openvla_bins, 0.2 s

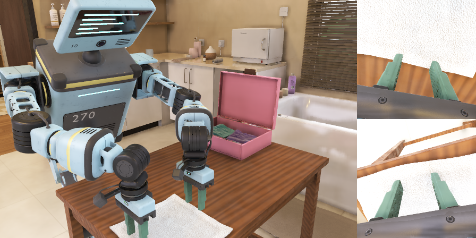R -107 299 775, 2 95 32, -67 -23 71, 46. L 50 250 908, 3 95 32, -66 -23 71, 44. Base. Camera 1287, -3 -95 -31

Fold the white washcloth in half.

129 142 131 128 128 128 107 129 141 131 128 128 128 103 128 128 128
